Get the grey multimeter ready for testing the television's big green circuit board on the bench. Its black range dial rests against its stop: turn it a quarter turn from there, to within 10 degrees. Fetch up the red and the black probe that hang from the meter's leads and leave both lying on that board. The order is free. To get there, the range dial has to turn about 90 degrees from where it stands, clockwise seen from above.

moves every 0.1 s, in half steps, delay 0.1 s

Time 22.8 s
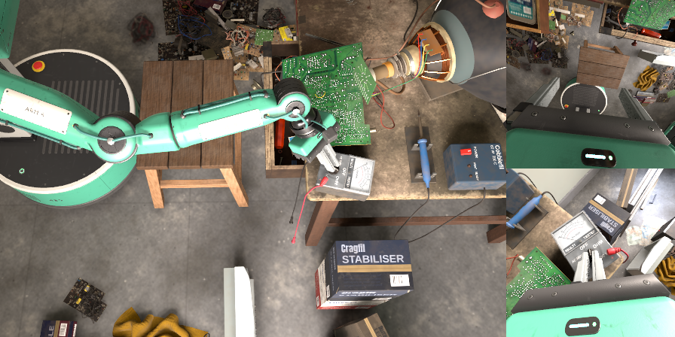C570 R541774350546578459433500425006e424737358 L473717460500600500502500400110e418677534

hold
hold
R497504501502500501514
hold
hold
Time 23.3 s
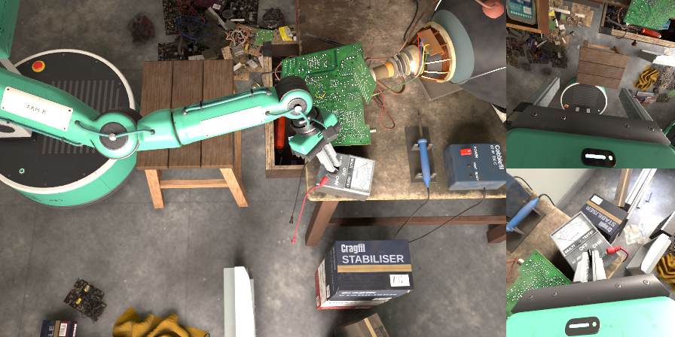C570 R541774350545579458432500427015e424737359 L473717460500600500502500400110e418677534

hold
R496492502e502490504
R495478501
R487464499498494499500
R473460495498488499500
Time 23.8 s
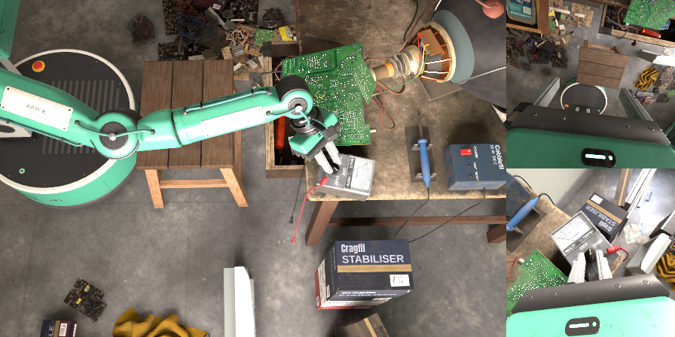C570 R541773351545579458432500427020e424736358 L474717460500600500502500400110e418677534

R457464493500482500500
R444468492500476500500
R432484492498470499500
R422500490498464499500e432526403
R417518490499462502500
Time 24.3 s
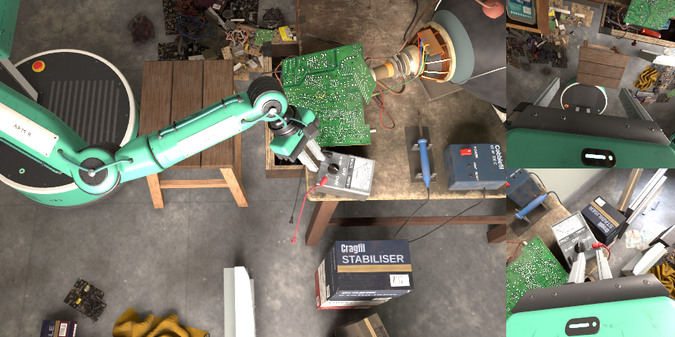C570 R527765348554578468450499413020e410742332 L473717460500600500502500400110e418677534

R416530489499462502500
R417540490498462499500
R419544491498462499500
R425542492499466502520
R439534493499472502500
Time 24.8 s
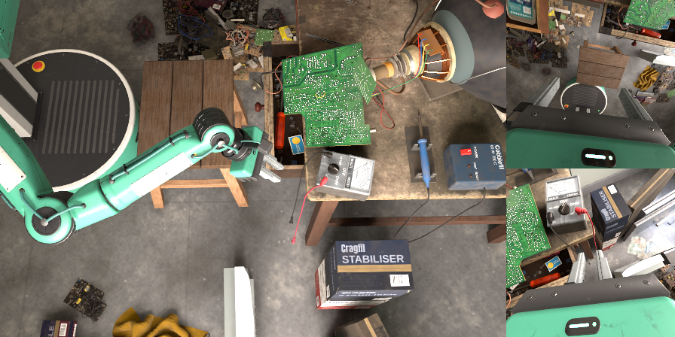C570 R505774345562577487483497401020e387747311 L473717460500600500502500400110e418677534

R454524495500478500500
R468516499500486500500
R481510500500492500500
hold
hold
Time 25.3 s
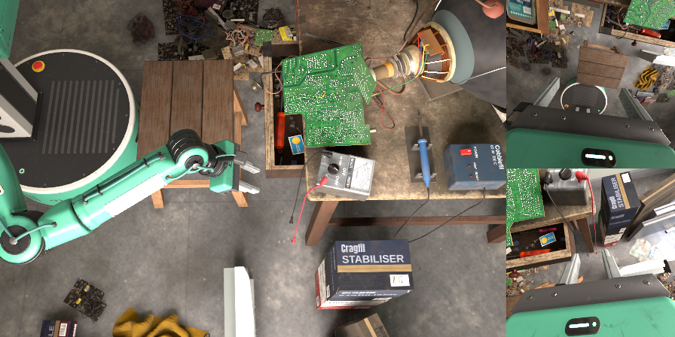C570 R496780344564577496498497400040e379747305 L473717460500600500502500400110e418677534

hold
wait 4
R499500502 L498500503
R499506502e504504500 L498506503e502512497
R499514502e504514500 L499516502e502522497
R499522502e503528502 L497526501e503530495
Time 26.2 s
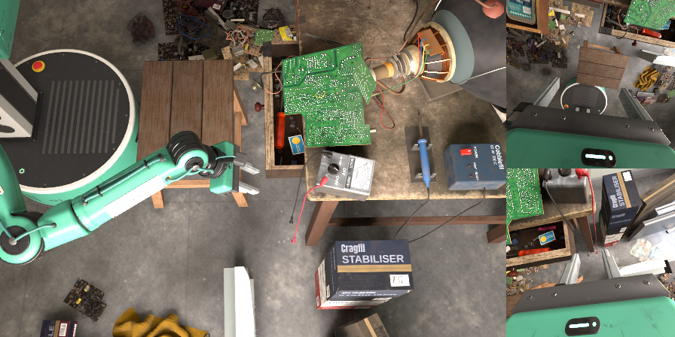C570 R496782344563577496498497400040e379748305 L473719460500600500502500400110e418679534

R499530502e503536502 L497532501e502536497
R497538501e503542502 L498540503e502542497
R497546501e502546504 L498548503e504548498
R499546502e502544504 L497546501e504546498
R499538502e503540502 L497538501e502542497
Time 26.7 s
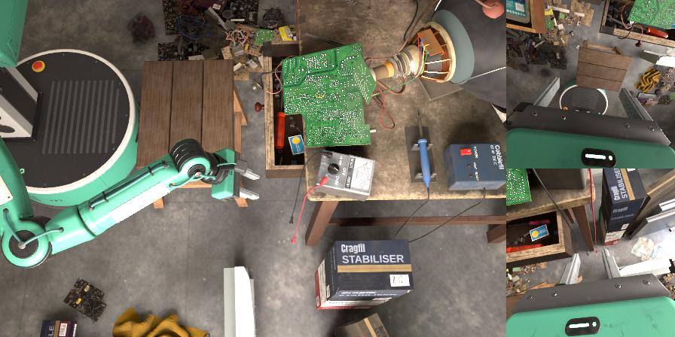C570 R496794344563577496498497400040e379759305 L473731460500600500502500400110e419690534

R497534501e503542502 L496536502e502542497
R497536501e503544502 L498538503e502544497
R499540502e505544503 L499540502e502544497
R499540502e505544503 L499540502e502544497
R499536502e503542502 L497538501e502544497
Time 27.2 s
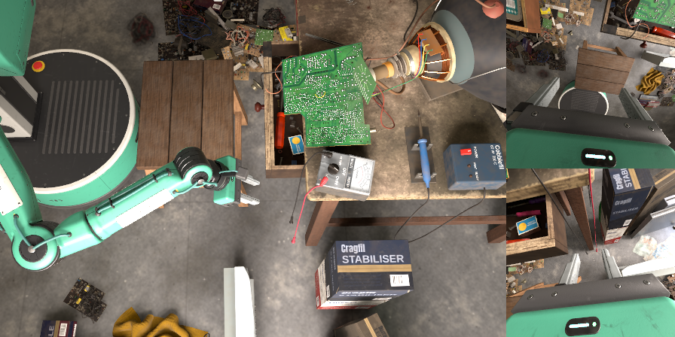C570 R496805344563577496498497400040e379770305 L473742460500600500502500400110e419701534

R499538502e503542502 L496538502e502544497
R499538502e503542502 L498538503e502544497
R497540501e503544502 L499540502e502544497
R497536501e503544502 L499538502e502544497
R499538502e503544502 L497540501e502544497
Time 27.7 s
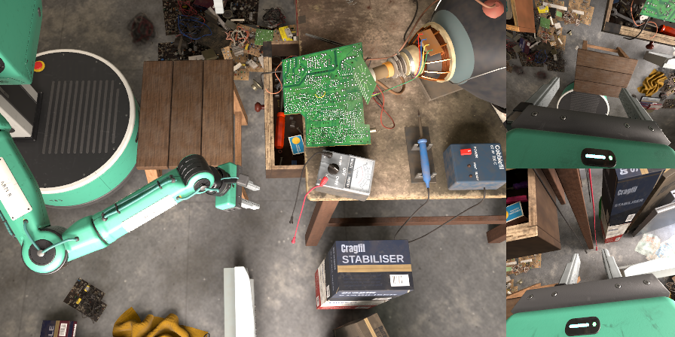C570 R496816344563577496498497400040e379781305 L473754460500600500502500400110e419712534

R499536502e503544502 L497538501e502544497
R499538502e503544502 L499540502e502544497
R499540502e503544502 L498540503e502544497
R499540502e503544502 L498540503e502546497
R497540501e503546502 L499540502e502546497
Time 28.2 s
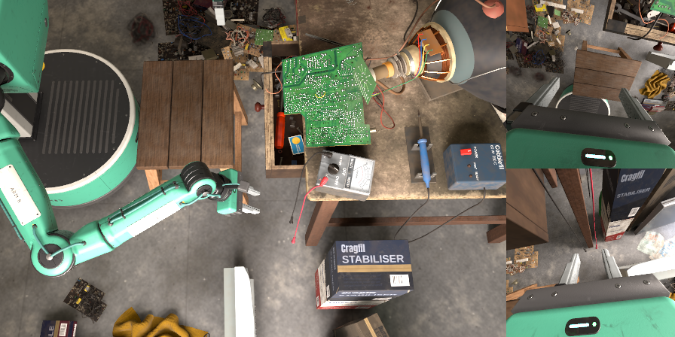C570 R496828344563577496498497400040e379793305 L473765460500600500502500400110e419724534

R497538501e503544502 L497540501e502544497
R499538502e503544502 L497540501e502544497
R499538502e503544502 L499540502e502544497
R500538500e503544502 L499540502e502544497
R500538500e503544502 L497538501e502544497
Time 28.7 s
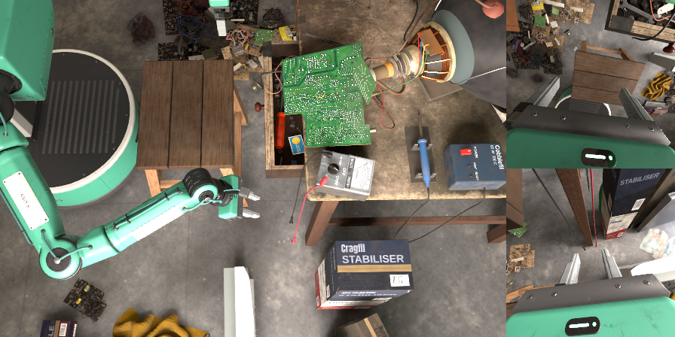C570 R496839344563577496498497400040e379805305 L473777460500600500502500400110e419735534

R499536502e503542502 L497536501e502544497
R497528501e503540502 L499530502e500540496
R497518501e503532502 L499520502e500530496
R499510502e503518502 L499510502e500518496
hold
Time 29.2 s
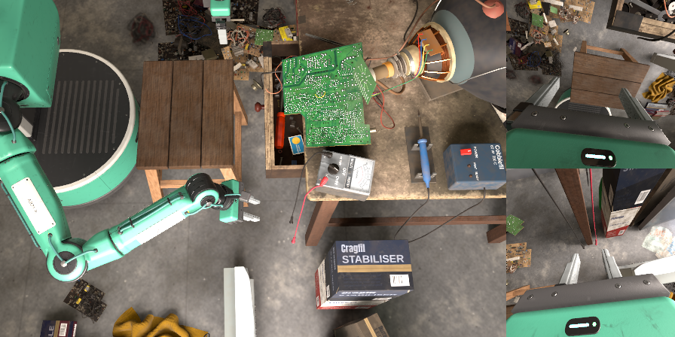C570 R496846344563577496498497400040e379813305 L473784460500600500502500400110e418743534

hold
R503516502 L497500501
R510538506501498498500
R514554511502496497500
R517564515500494496500
